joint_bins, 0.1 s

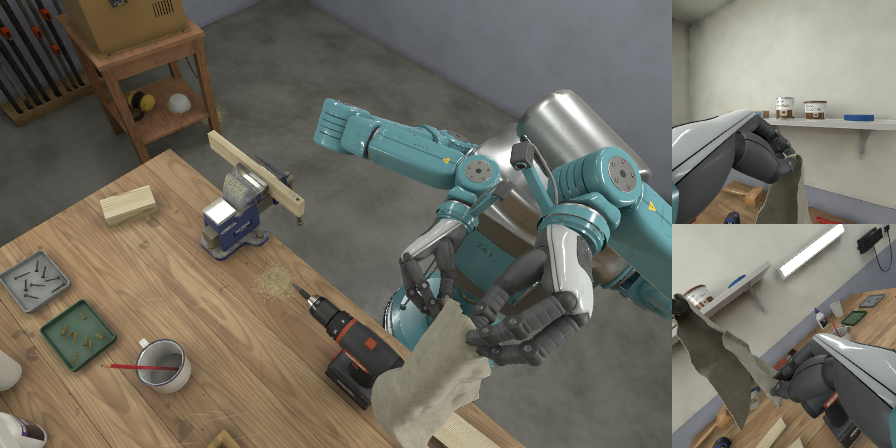R joints 132 34 -77 126 54 -89 168, 521 -42 351, 63 73 -27, 72 -68 -14, 0, tips 14 39 125, 20 50 125, 4 47 126. L joints 148 6 -82 70 51 -88 109, 608 5 521, 78 -31 -54, -59 -63 -50, 0, tips 15 -41 123, 22 -54 125, 4 -55 124. Torso joints 201. Camera 819 -32 886, -47 -32 -82, -66 75 8

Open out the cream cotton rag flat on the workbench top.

130 134 132 131 135 130 121 0 128 128 128 128 128 128 128 128 128 128 130 130 132 130 127 128 0 128 128 128 128 128 128 128 128 128 128
